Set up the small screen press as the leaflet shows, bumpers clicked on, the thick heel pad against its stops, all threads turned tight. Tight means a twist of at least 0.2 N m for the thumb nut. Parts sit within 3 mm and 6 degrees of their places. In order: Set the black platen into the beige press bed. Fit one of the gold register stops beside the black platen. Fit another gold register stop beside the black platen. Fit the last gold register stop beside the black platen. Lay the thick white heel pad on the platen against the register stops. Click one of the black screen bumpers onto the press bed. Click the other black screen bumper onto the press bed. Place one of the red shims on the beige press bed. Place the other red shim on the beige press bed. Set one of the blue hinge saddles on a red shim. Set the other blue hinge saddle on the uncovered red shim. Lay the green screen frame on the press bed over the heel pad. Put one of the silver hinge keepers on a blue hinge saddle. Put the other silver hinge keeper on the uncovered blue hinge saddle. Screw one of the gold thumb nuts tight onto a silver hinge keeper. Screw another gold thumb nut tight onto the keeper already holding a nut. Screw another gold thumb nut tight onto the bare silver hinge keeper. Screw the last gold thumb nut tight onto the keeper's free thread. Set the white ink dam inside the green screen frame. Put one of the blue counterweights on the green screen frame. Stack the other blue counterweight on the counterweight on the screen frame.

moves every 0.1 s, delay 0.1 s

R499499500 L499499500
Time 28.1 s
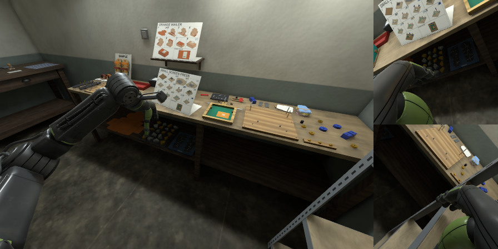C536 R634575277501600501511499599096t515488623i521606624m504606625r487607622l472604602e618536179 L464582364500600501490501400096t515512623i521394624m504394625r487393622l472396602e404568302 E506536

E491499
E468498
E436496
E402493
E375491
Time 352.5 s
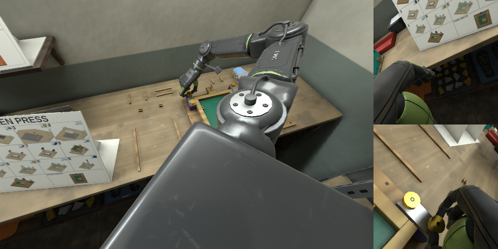C558 R504628378499600499415499447011t518529606i518564608m507545563r490542556l478542550e569548347 L388601197500600500554500416096t515512623i521394624m504394625r487393622l472396602e440594129 E443557

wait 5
Rt500503499i500496498r500501500
Rt500501500i500499500r500501500
Rt500498500i500502500r500499500
Rt499496500i500503500r500499500
Rt499493500i499506500m500500502r500499501l500499501
Ri499506500m500499506r500498503l501497503
R499499499t500497500i500503500m500498507r500499506l500499504
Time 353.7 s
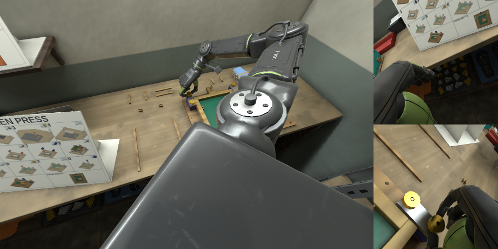C558 R504628378499600499415499447017t517525606i517569608m507545563r490542556l478542551e569548347 L388601197500600500554500416096t515512623i521394624m504394625r487393622l472396602e440594129 E443557

Rm500499507l500499503
R501499500i500499500m500500506r500500503l501499505
R505498502502500499500r500500502l501499504
R507498506r500500502l501500504
R504498514r500500502l500500502
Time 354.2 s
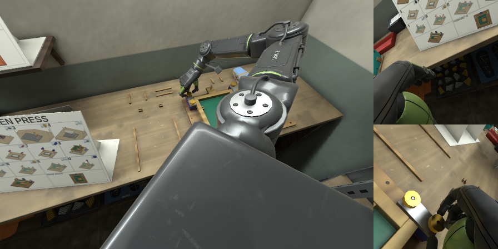C558 R505628379500600500415500447021t517522606i517571608m507543573r490540563l479539557e570548347 L388601197500600500554500416096t515512623i521394624m504394625r487393622l472396602e441593129 E443557

R496499514501500500500r500500502
R480500499r500500502
R475500485i500498499
R493499483
R510499485
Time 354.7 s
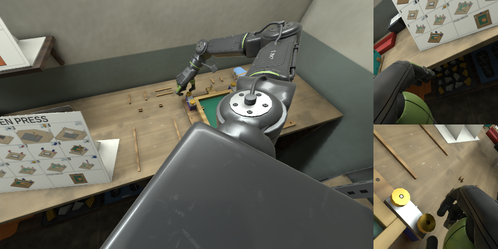C558 R499628380500600501415501447021t517522606i517571608m507543574r490540566l479539559e567549348 L388601197500600500554500416096t515512623i521394624m504394625r487393622l472396602e440593129 E443557

R510499480
R510499481t503501500
R519499497t504503499
R522498513t502503499
R507499516t500501500
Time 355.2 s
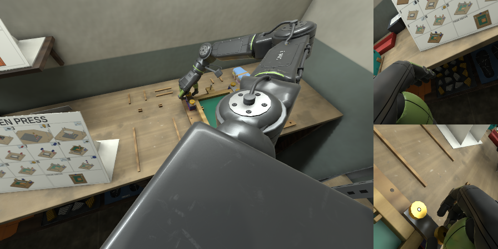C558 R505628374500600501415501447021t517522607i517571607m507543574r490540566l479539559e572547345 L388601197500600500554500416096t515512623i521394624m504394625r487393622l472396602e440594129 E443557

R491500514t499500500
R491500521
R491500518
R479500500i500496499
R475499484
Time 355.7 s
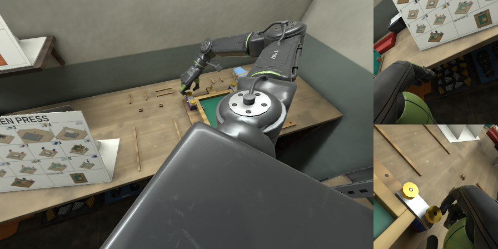C558 R505628383500600501415501447021t517523606i516573608m507543574r490540566l479539559e568549348 L388601197500600500554500416096t515512623i521394624m504394625r487393622l472396602e441594129 E443557

R493499482
R510499485i500501500
R510499481
R510499482t504501500
R519499496t505502499
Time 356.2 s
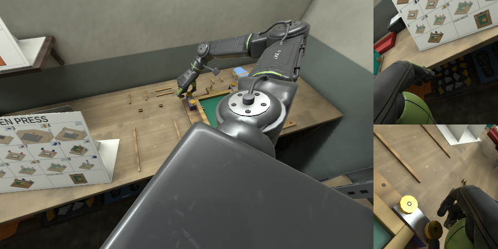C558 R502628376500600502415501447022t513521607i517572607m507543574r490540566l479539559e571548346 L388601197500600500554500416096t515512623i521394624m504394625r487393622l472396602e440593129 E443557

R522498512t503502499
R507499516t500501500
R491500514t499500500
R491500520i500497500
R491500517
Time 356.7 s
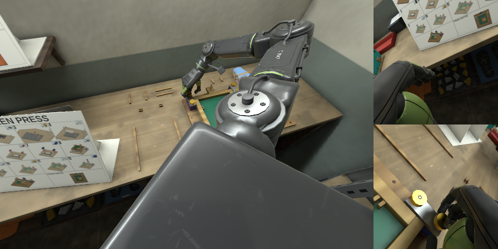C558 R506628379500600501415500447021t518523606i517574608m507543574r490540566l479539559e571548347 L388601198500600500554500416096t515512623i521394624m504394625r487393622l472396602e440594130 E443557

R479500500i500495499
R475499485
R492499483i500499500
R509499484i500501500
R510499480
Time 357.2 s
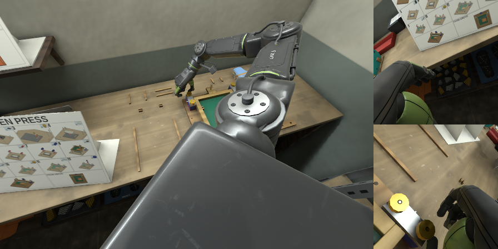C558 R499628379500600502415501447021t515521606i517570607m507543574r490540566l479539559e568549348 L388601197500600500554500416096t515512623i521394624m504394625r487393622l472396602e441593129 E443557

R510499481
R519499496t504503499
R522499512
R507499516t500501500
R491500515
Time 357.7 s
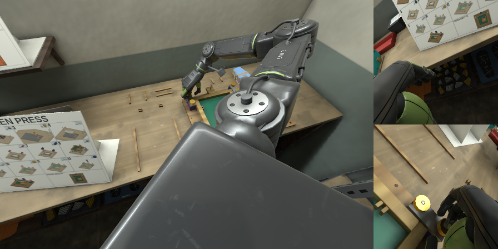C558 R508628377500600502415501447020t517523606i517571607m507543574r490540566l479539559e573546345 L388601197500600500554500416096t515512623i521394624m504394625r487393622l472396602e440594129 E443557

R491499521t499499500
R491500517
R479500500i500496500
R476500485i500497500
R493499483i500499500
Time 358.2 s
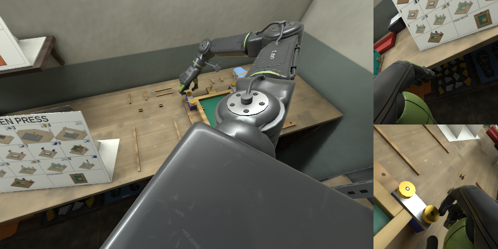C558 R502628382500600501415501447021t517522606i517572608m507543574r490540566l479539559e567549348 L388601197500600500554500416096t515512623i521394624m504394625r487393622l472396602e441593129 E443557

R509498484
R509498480i500501500
R509499482t504501500
R519499497t504503499e511500492 Le500500500
R523498512t502503499
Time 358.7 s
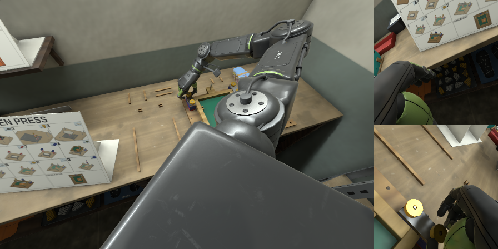C558 R502628374500600501415501447022t516520607i517571608m507543574r490540566l479539559e571547345 L388601197500600500554500416096t515512623i521394624m504394625r487393622l472396602e440593128 E443557

R506499516t500501500
R491501514
R491500520i500497499
R491500517
R479500500i500495499
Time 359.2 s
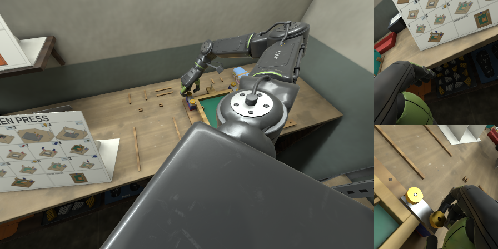C558 R506628381500600501415500447021t517523607i517575608m507543574r490540566l479539559e569549347 L388601198500600500554500416096t515512623i521394624m504394625r487393622l472396602e441594129 E443557

R476500484
R493499482i500500501
R510498485
R510499480i500501500
R503499478
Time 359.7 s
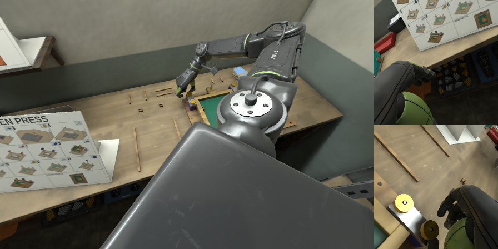C558 R501628377500600502415501447021t514521607i517571608m507543574r490540566l479539559e569548347 L388601197500600500554500416096t515512623i521394624m504394625r487393622l472396602e441593129 E443557

R497498483t504502498
R496498493t501503498
hold
Rt499502499
R505500505
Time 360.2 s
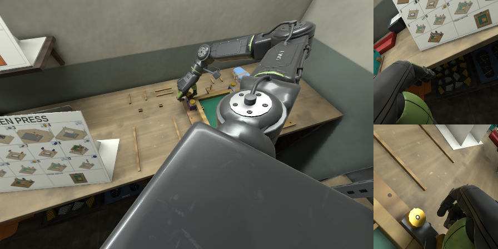C558 R502628372500600501415501447021t519522606i517571608m507543574r490540566l479539559e572547346 L388601197500600500554500416096t515512623i521394624m504394625r487393622l472396602e441594129 E443557

R520499513500501500500t498502499
R525499519t497501500
R508499516499501500500t499499501
R490499513
R490499520
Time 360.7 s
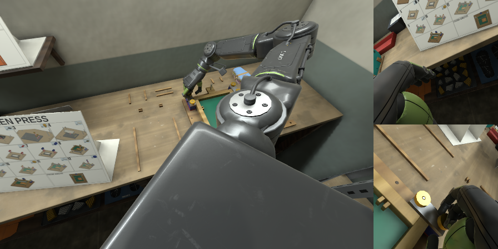C558 R508628377500600500415500448020t517524606i517573608m507543574r490540566l479539559e572547345 L388601198500600500554500416096t515512623i521394624m504394625r487393622l472396602e440594129 E443557

R490500517
R479500500i500496499
R476499485
R493499483i500499500
R509499484i500501500
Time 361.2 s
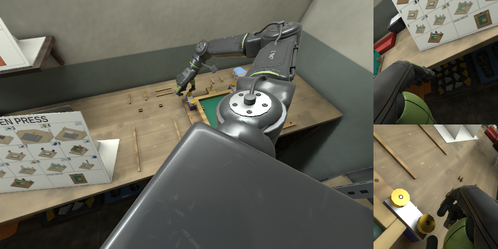C558 R499628379500600500414500448020t517522606i517571607m507543574r490540566l479539559e567549348 L388601197500600500554500416096t515512623i521394624m504394625r487393622l472396602e440593129 E443557

R509499480
R509499481
R519499495t505502499
R522498511t502502498
R507499516t500501499
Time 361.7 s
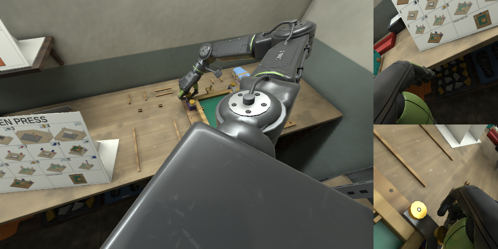C558 R505628374500600501414500448021t517522607i517572607m507543574r490540566l479539559e572547345 L388601197500600500554500416096t515512623i521394624m504394625r487393622l472396602e440594129 E443557

R491500515t499500500
R491500520i500498500
R491500517
R479500500i500496499
R475499485
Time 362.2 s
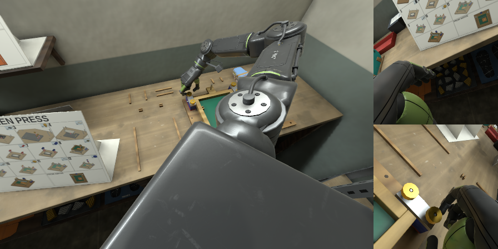C558 R505628383500600501414500448021t517522606i517573608m507543574r490540566l479539559e568549348 L388601197500600500554500416096t515512623i521394624m504394625r487393622l472396602e441594129 E443557

R492499482
R509499484i500501500
R510499480
R509499481t505502500
R519499495
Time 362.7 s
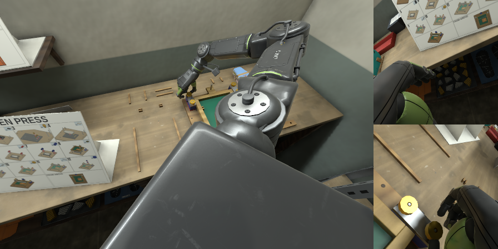C558 R502628376500600501414501449022t513520607i517572607m507543574r490540566l479539559e571548346 L388601197500600500554500416096t515512623i521394624m504394625r487393622l472396602e440593128 E443557

R522498512
R507499516
R491500515t499500500
R491500520i499498500
R491500517
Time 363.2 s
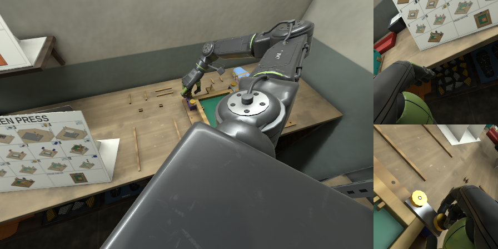C558 R506628379500600500415500448021t518523607i517574608m507543574r490540566l479539559e571548347 L388601198500600500554500416096t515512623i521394624m504394625r487393622l472396602e440594129 E443557

R479500500i500496500
R475499485
R492498482
R509499484i500501500
R510499480i500501500
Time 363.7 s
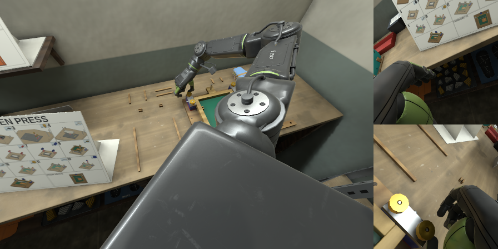C558 R499628378500600501414500448021t515521607i517571608m507543574r490540566l479539559e568549348 L388601197500600500554500416096t515512623i521394624m504394625r487393622l472396602e441593129 E443557

R510499481t505502499
R519499495e512500492 Le500500500
R522499512t503503499
R506499516t500501500
R491500514t499500500
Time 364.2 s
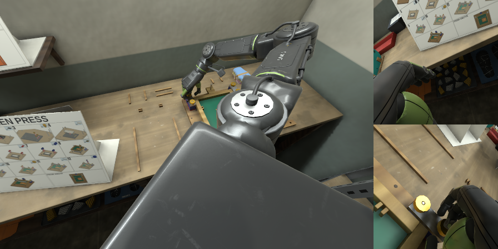C558 R508628377499600501414500448020t518523606i517572608m507543574r490540566l479539559e573548345 L388601197500600500554500416096t515512623i521394624m504394625r487393622l472396602e440594129 E443557

R491500520
R491500517i500497499
R479500500
R476499484
R493498482
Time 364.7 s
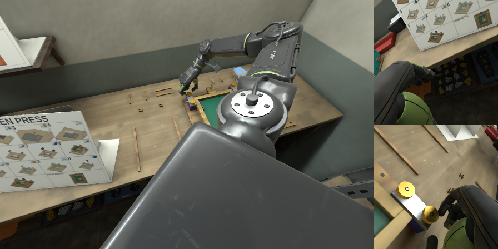C558 R502629382500600500414500448020t517523606i517571607m507543574r490540566l479539559e567549348 L388601197500600500554500416096t515512623i521394624m504394625r487393622l472396602e440593129 E443557

R509498485i500501500
R509499480
R509499481
R519499495t505502499
R522499512t503502499
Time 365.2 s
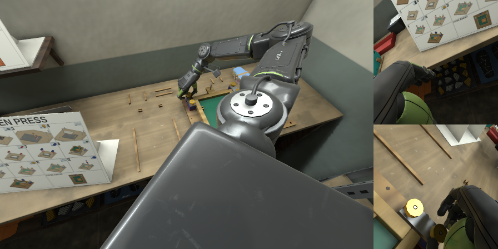C558 R502629373500600501414500448022t516521607i517572607m507543574r490540566l479539559e571548345 L388601197500600500554500416096t515512623i521394624m504394625r487393622l472396602e440593128 E443557

R507499516t501501500
R490500515t499500500
R490499520i499498500
R494499518
R491499505i500496500
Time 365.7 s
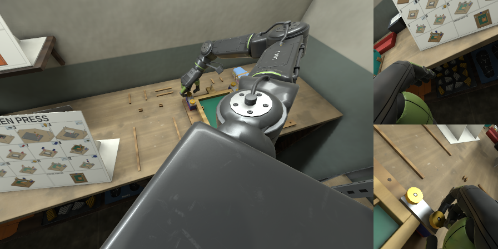C558 R505628381500600500415500448021t517523606i517574608m507543574r490540566l479539559e569548348 L388601198500600500554500416096t515512623i521394624m504394625r487393622l472396602e441593129 E443557

R490499491
R496499484
R503498486i500501500
hold
R501499498
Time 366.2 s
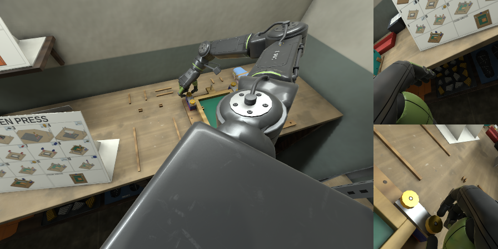C558 R503628378500600501414500448020t517522606i517571608m507543574r490540566l479539559e570548347 L388601197500600500554500416096t515512623i521394624m504394625r487393622l472396602e440593129 E443557

hold
hold
R500500500
Rt501506500i501494500
Rt500509500i500495499
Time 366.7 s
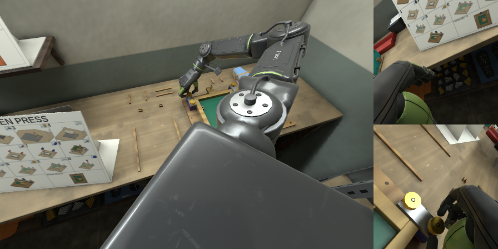C558 R504629378500600501414500448020t517522606i517572608m507543574r490540566l479539559e570548346 L388601197500600500554500416096t515512623i521394624m504394625r487393622l472396602e440593129 E443557

Rt501511497i502489496m500500498r500500498l500501499
Rt499496500i500495500m499500501r500500501l501500500
Rt500502498i501495498m499500500r500500499
R500499499t501514494i503486493m500500498r500500498l500500498
Rt503525488i505478486r500500497l500500497
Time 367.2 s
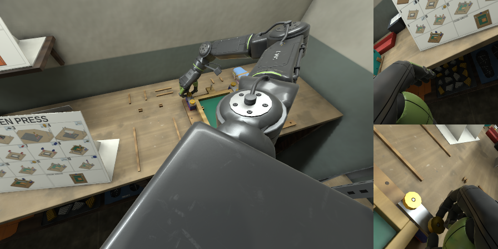C558 R504629378500600500414500448013t517526606i518565607m506543574r490540566l479539559e570548347 L388601197500600500554500416096t515512623i521394624m504394625r487393622l472396602e440593129 E443557

Rt503525487i505477485m500500497r500500497
R500499499500501500500t503527486i505475485m500500497r500500497l501501498
R500499499500508500500m500500497r500500497l501501498
R500498500500515500500m500500497r500500497l501501498
R500499500500518500500m500500497r500500497l500500498
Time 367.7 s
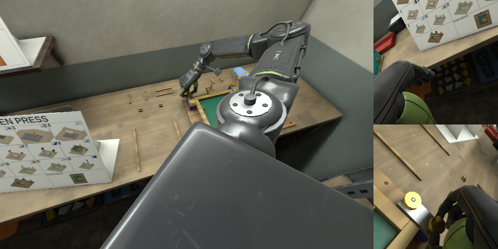C558 R504629378500600500412500452008t516530605i518563606m506543569r490540561l479540555e571548346 L388601197500600500554500416096t515512623i521394624m504394625r487393622l472396602e440593129 E443557

R500499500500518500500
R500499500501515500500t506525485m500500497r500501498l500500498
R499499500501512500500
R499499500500510500500
R500499499500510500500m500501498r500501499l500501499
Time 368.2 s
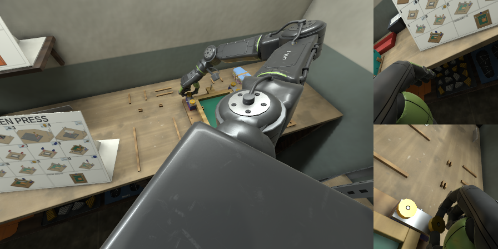C558 R504629378500600501402500480008t516530606i518563607m506544564r490541558l479540552e576546342 L388601197500600500554500416096t515512623i521394624m504394625r487393622l472396602e440593129 E443557

R500499499500510500500
R499499499500509500500e506501496
R499499499500509500500m500501500r499501499l500501499
R499499499500510500500
R499500499500510500500
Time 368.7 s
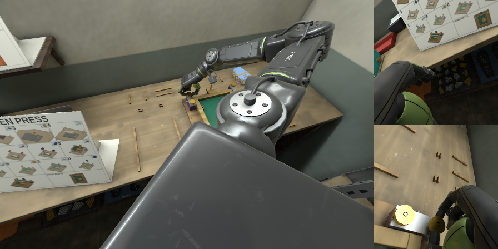C558 R504629378500600501400500497009t517530606i518564607m506545563r490542557l478541551e579545340 L388601197500600500554500416096t515512623i521394624m504394625r487393622l472396602e440593129 E443557

R499500499500510500500
R499499499500510500500
R499499499500509500500
hold
hold
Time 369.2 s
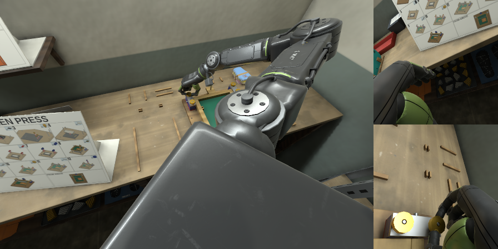C558 R504629378499600501401499516009t517530606i518564607m506545563r490542556l478542551e580543338 L388601197500600500554500416096t515512623i521394624m504394625r487393622l472396602e440594129 E443557

hold
Rt502513494i502487494
Rt499500500i500499500
Rt500498500i500501500
R499500500t500495501i500503500
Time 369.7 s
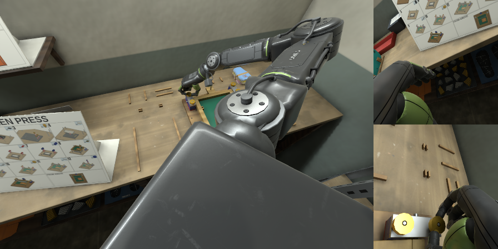C558 R504629378499600501401499517011t516529607i518565608m506545563r490542556l478542551e581543338 L388601197500600500554500416096t515512623i521394624m504394625r487393622l472396602e440594129 E443557

Rt500493501i499506500m500499503r500499502l500499501
Rt500493501i499507500m500499506r501497503l501497503
Rt500496499i499504500r500499506l500499504
Rt500500499i500501500m500500506r500499504l500499503
R500499500500499500500m500500505r500500503l501499505
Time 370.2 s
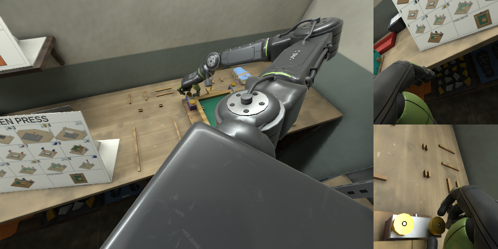C558 R504629378499600501401499517022t516521607i517572608m506544568r490540561l478540554e581543338 L388601197500600500554500416096t515512623i521394624m504394625r487393622l472396602e440594129 E443557

R500499500500497500500m500499505r500500502
R499499500500492500500r500500502l501500504
R499500500500488499500r500500502l500500502
R500500500500485499500r500500502
R499499500500483500500r500500502
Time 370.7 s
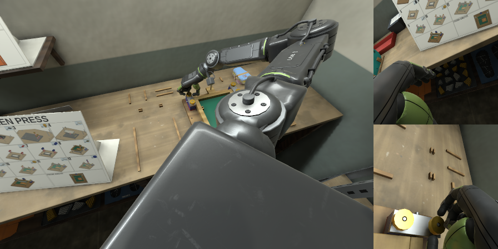C558 R504629378500600501400500503020t516523607i517572608m506543574r490540564l479539559e580544339 L388601197500600500554500416096t515512623i521394624m504394625r487393622l472396602e440594129 E443557

R499499499500483501500
R499499499500483500500
R499499500500483500500
R499499500500483500500
R500500500500483500500
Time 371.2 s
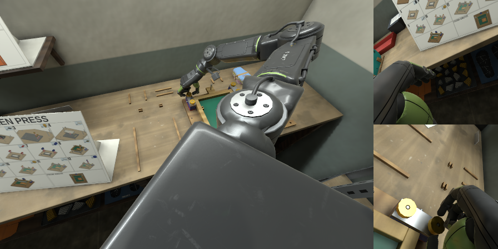C558 R504629378499600501404500472020t516523607i517572608m506543574r490540566l479539560e575547343 L388601197500600500554500416096t515512623i521394624m504394625r487393622l472396602e440594129 E443557

R500499500500484500500
R499499499500486500500
R499499499500490500500
R501500501500494499500
R506500503
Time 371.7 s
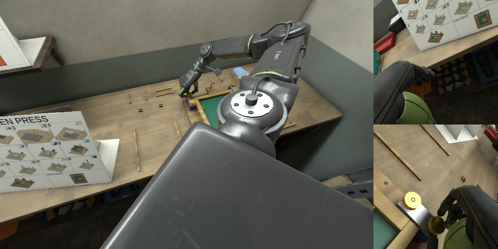C558 R504629378499600501414500449020t516523607i517572608m506543574r490540566l479539560e571548346 L388601197500600500554500416096t515512623i521394624m504394625r487393622l472396602e441594129 E443557

R507499508
R504499516
R493499512
R477500495i500496499
R477500483
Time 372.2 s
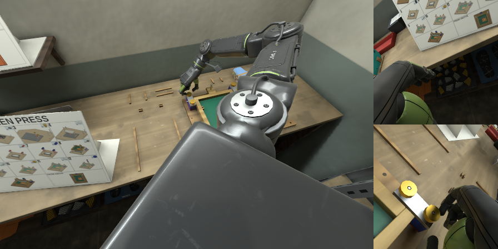C558 R503629383500600501414500448020t516523607i517572608m506543574r490540566l479539560e567549348 L388601197500600500554500416096t515512623i521394624m504394625r487393622l472396602e441594129 E443557

R497499484
R510498485
R509499479t503501500
R507499482t505502499
R509498495
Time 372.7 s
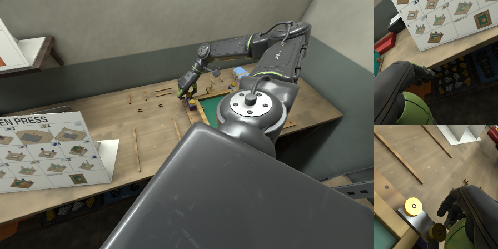C558 R502629374500600501414500448023t515520607i517571607m506543574r490540566l479539560e570548346 L388601197500600500554500416096t515512623i521394624m504394625r487393622l472396602e440593128 E443557

R507498508t503503499
R501499513t500501500
R496500511t499500500
hold
hold
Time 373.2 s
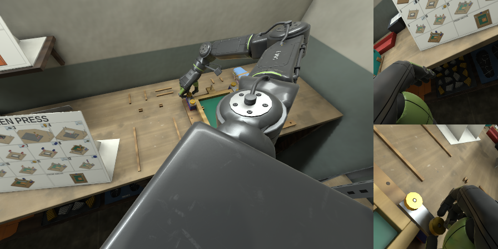C558 R504629378500600500414500448020t517523606i517571607m506543574r490540566l479539560e570548346 L388601197500600500554500416096t515512623i521394624m504394625r487393622l472396602e441594129 E443557

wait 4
R500499500
hold
hold
R500499499
hold
hold
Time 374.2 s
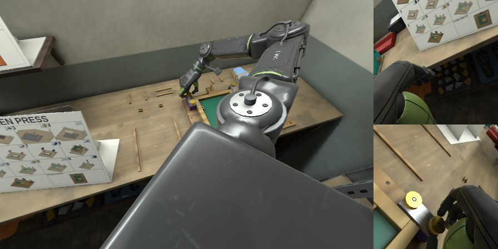C558 R504629378500600501414500448020t517522606i517571607m506543574r490540566l479539560e570548347 L388601197500600500554500416096t515512623i521394624m504394625r487393622l472396602e440594129 E443557

hold
R500498499t500506500i501494500
Rt500512500i501489500
Rt500510500i501492500
Rt500504498i501495497m500500499r500500499l500500499
Rt501514492i503485490m500500497r500500497l501501498
Rt503524486i505477484l501500497
